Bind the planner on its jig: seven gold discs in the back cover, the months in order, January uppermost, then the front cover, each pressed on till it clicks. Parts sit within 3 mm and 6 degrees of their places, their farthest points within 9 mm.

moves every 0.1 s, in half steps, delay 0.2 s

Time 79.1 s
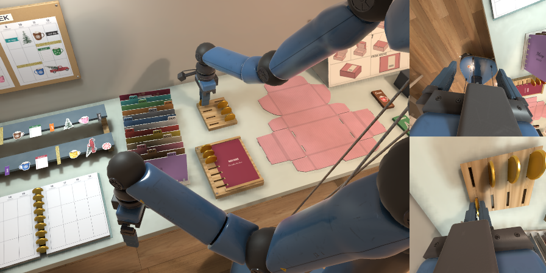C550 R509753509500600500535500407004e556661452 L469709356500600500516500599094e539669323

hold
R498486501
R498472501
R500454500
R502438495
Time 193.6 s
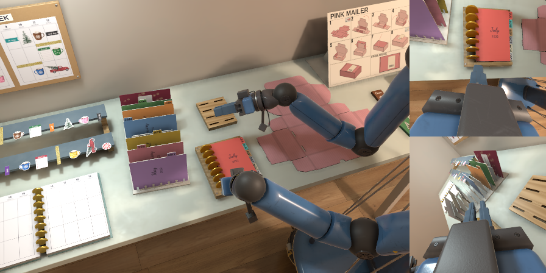C550 R513721470409540497518548586013e636731449 L530735405490582556598500517000e609712352

R438482541519468491500
R442486539518470489500
R445488536518470489500
R453492531518470489500
R458496526516470489500
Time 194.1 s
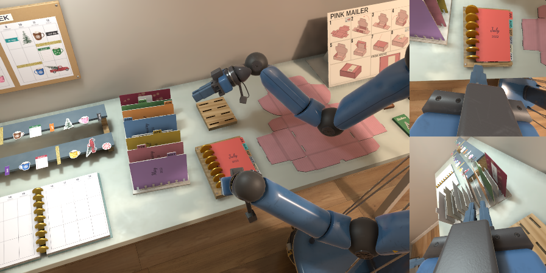C550 R496717481417551478494531595013e610721463 L530735405490582556598500518000e609712353

R465498518514474489500
R472500513513482492500
R479504506508490497500
R486508498
R493506497
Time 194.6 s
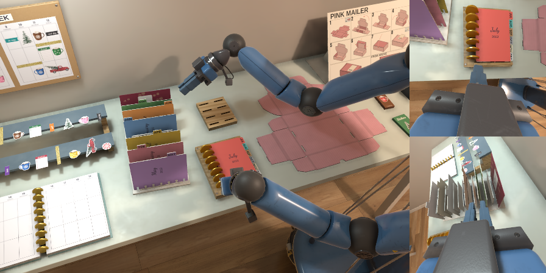C550 R487717486427561468476521595013e597710471 L530736405490582556598500518000e609712353

hold
hold
R489510494
R476522488
R467530484
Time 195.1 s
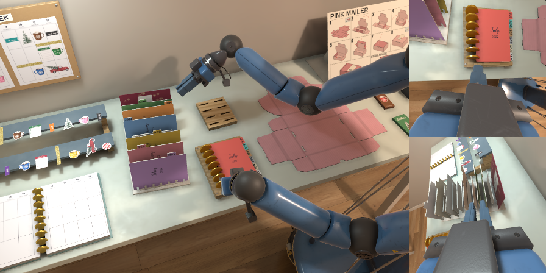C550 R485719485427561468476521595013e596709471 L530735405490582556598500517000e609712353

R462532482
R465528484
R471522487
R486514492
hold
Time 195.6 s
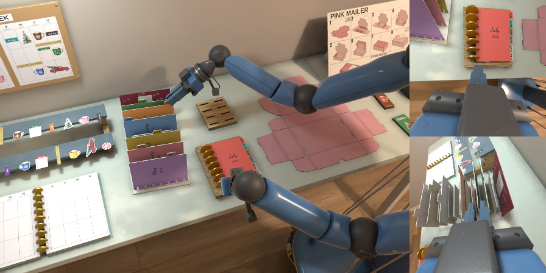C550 R476727481427561468476521595013e591706469 L529736405490582556598500518000e609712353

hold
R500498500500500498487
hold
R500500500500500500500
hold
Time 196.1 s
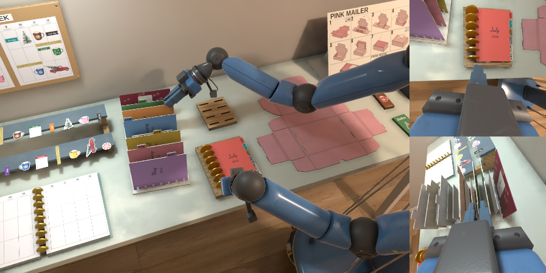C550 R475727480428561468476521595008e590705469 L530736405490582556598500518000e609712353

hold
hold
hold
R505484503
R509466506
R515446514
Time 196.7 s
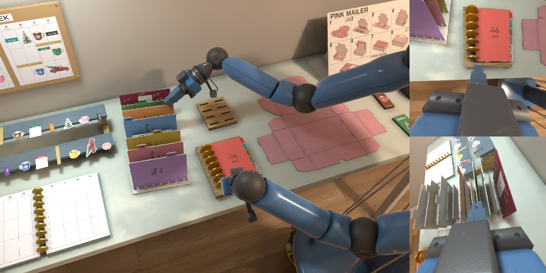C550 R476726481428561468476521595001e591705469 L530736405490582556598500518000e609712353

R520434519
R520428521
R520426519
R522426521
R522426521
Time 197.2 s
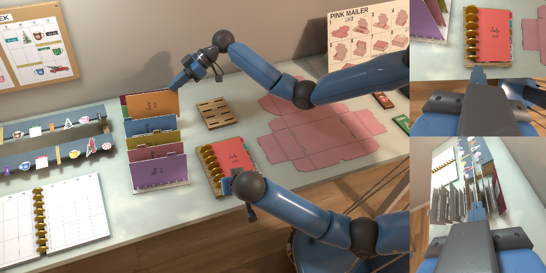C550 R480709485427561468476521595001e590703473 L530736405490582556598500517000e609712353

R522426521
R522428519498502500500
R526442508494508503500
R532458494489514506500
R538478483485520509500
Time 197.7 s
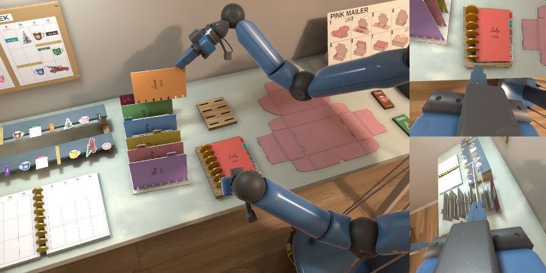C550 R487690490426560469479522595001e589700477 L530736405490582556598500517000e609712353

R542490474482524511500
R547500465480528514500
R550510459480528514500
R551518453480528514500
R554522452478528514500
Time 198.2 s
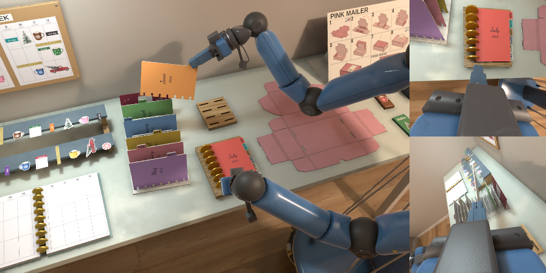C550 R499688482414547479498537593001e602714469 L530736405490582556598500517000e609712353

R558526449478528514500
R560532447480528512500
R561536445480528512500
R561538443478530514500
R563540444478530512500
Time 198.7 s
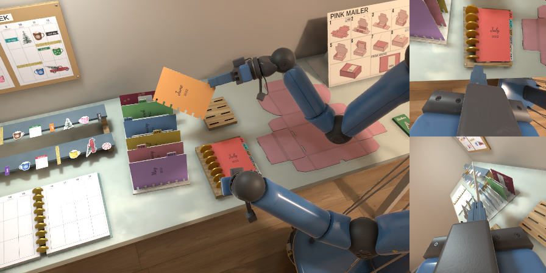C550 R515696468406534496517556581001e627729452 L530736405490582556598500517000e609712353

R563542444480528512500
R563546444478528512500
R564548446477528510500
R564548448477526510500
R562550448475526508500
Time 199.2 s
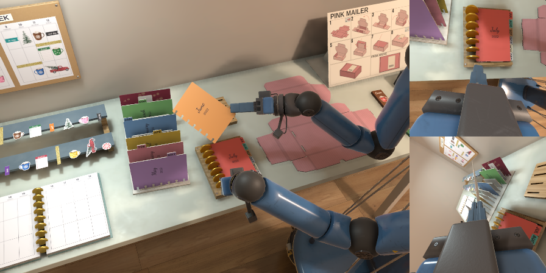C550 R532708453405525517530573561001e659732445 L530735405490582556598500517000e609712353

R560552451475526508500
R559550453475528510500
R555548456478528512500
R552548458478530514500
R548546463478530514500
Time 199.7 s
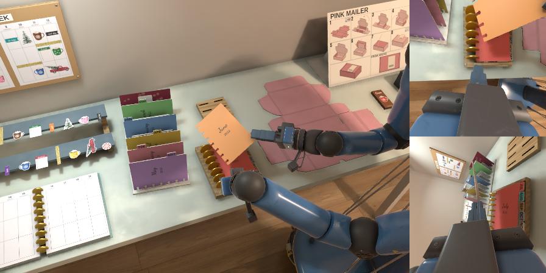C550 R549722439409522535534587536001e670729456 L530735405490582556598500517000e609712353

R543542468480526512500
R534538474483522509500
R523534482487520506500
R510526490492512503500
R501520496
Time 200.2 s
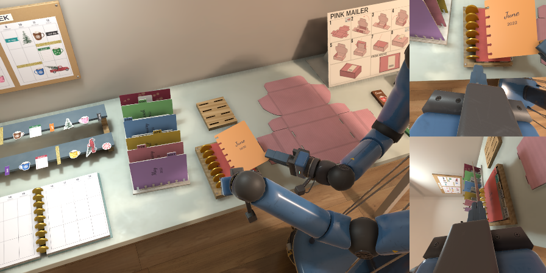C550 R560733431417520552530594513001e663730458 L530736405490582556598500518000e609712353

R498510498
hold
R500500500
hold
R498502500 L501500504
R491512497 L501500526
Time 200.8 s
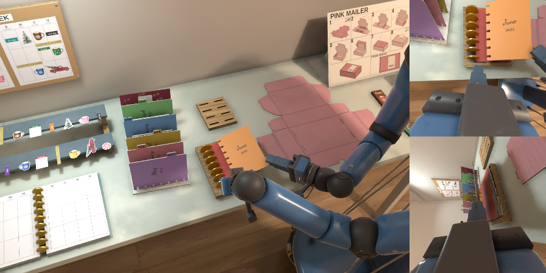C550 R560736430418520553530595511001e662730458 L530736405490582556598500518000e609712353

R485520495 L501500553
R479516494 L501502577
R476510492 L501504589
R478506492 L501510587
R483502493 L497518578
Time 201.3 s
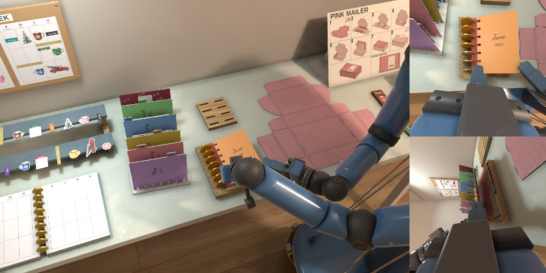C550 R555740428418520553530595511001e660731454 L530736420490582556598500517000e607709360

R489500496500498500500 L494526556
L490530534
L493520516
L499506504
hold
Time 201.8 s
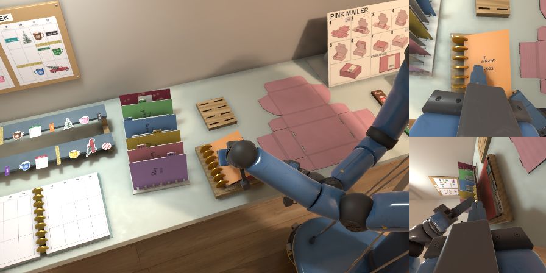C550 R553740428417520552530595512001e659731453 L528743434490583556598500517000e605704367

hold
L500512500
R500500500500500500512 L498522502
L500516502
hold
hold
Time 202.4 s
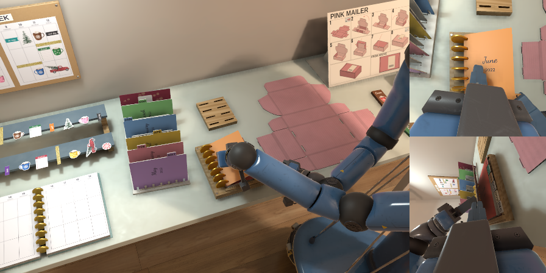C550 R553740428417520552531595512001e659731453 L528745434490582556598500517000e605704367

hold
L500502500
R502500500
R506508501 L502504500
R513516504502500502500 L502508500
R519520507504500501500 L502510500
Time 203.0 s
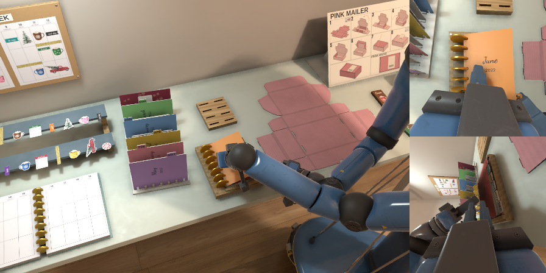C550 R553740428417520552530595512013e659731453 L528746434490582556598500517000e605705367

R524520508 L502510500
R528508511 L502512500
R531494513502500500500 L502512500
R522486512506494497500 L500518502
R510484510509488494500 L499524504
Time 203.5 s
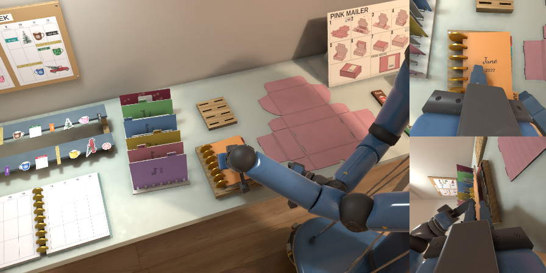C550 R559744430417519553530594514013e663730458 L529748434490582556598500518000e606705366

R497484509515482491500 L499530506
R485484509518478487500 L499534506
R473484507520476484500 L499536506
R465484506522474484500 L499532506
R458482505522472484500 L499510504
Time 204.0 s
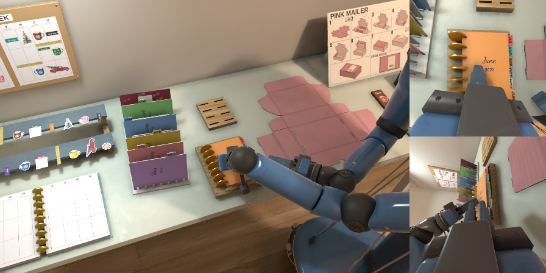C550 R561739432411520542534589530013e670728463 L529748434489582557598501518000e606705366

R454482506522472484500 L500482502
R450478505522472486500 L501450496
R451474500522472488500 L502428479
R451472499522472488500 L503444451
R447474497522472486500 L503470426
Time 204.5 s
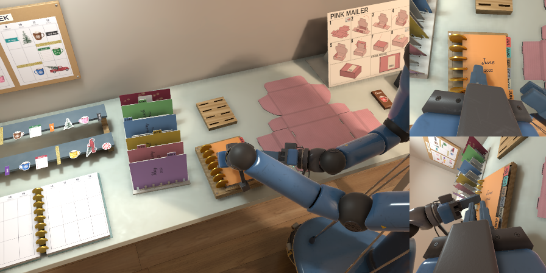C550 R548734433406526523535575556013e673728456 L528742434490583556598500517000e605705366

R441478498522472486500 L500486409
R439478499522470488500 L499496403
R439478499522470488500 L501498414
R441478498522470488500 L504498432
R442480496520468488500 L503498461
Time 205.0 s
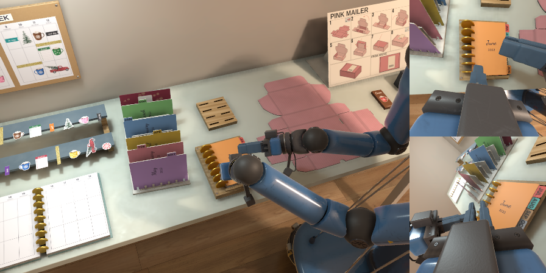C550 R533727433406534504524558578013e660732447 L529735412490582556598500518000e608711355

R442482496520468488500
R443482498520468488500
R445484498520468488500
R448486495520470488500
R452490494520470488500
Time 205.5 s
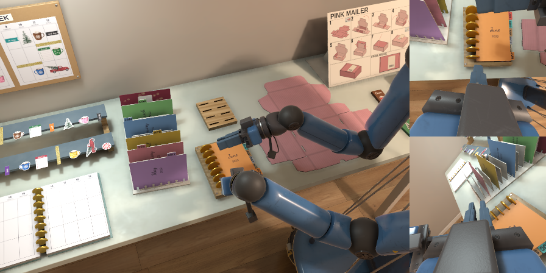C550 R516722432412545484504539592013e637731444 L530735405490582556598500517000e609712352

R457492495518472489500
R461494497516474489500
R467498496513478492500
R473500495509482494500
R481504493505490495500
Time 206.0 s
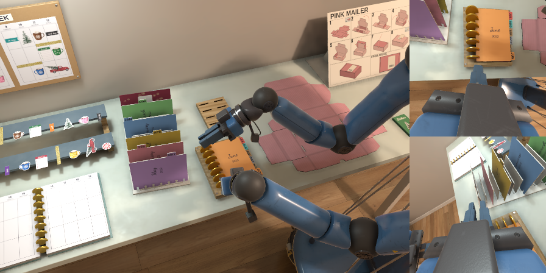C550 R504719431424558471482524595013e616726446 L530735405490582556598500518000e609712353

R487508494
R493506497
hold
hold
R489510494
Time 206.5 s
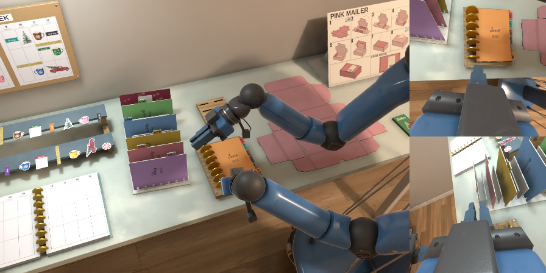C550 R500721430427561468476521595013e612724446 L530735405490582556598500518000e609712353

R476522488
R467530486
R465532484
R467530486
R473522486
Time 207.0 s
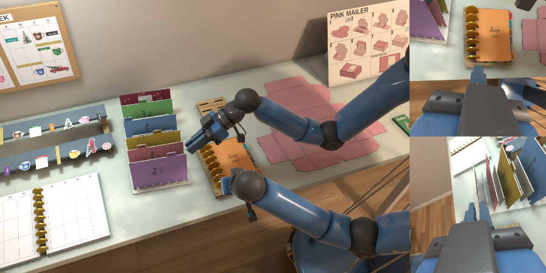C550 R494726427427561468476521595013e609722445 L530735405490582556598500518000e609712353

R486512492
R496504499
hold
R500498500500500502487
hold
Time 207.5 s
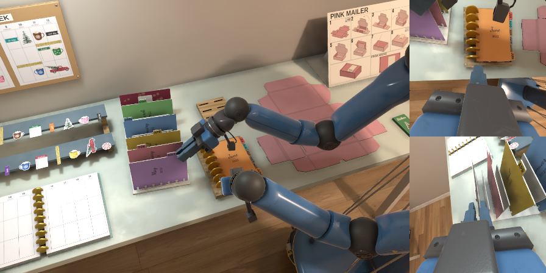C550 R489731425427561468476521595013e607721444 L529735405490582556598500518000e609712353

hold
hold
hold
hold
hold
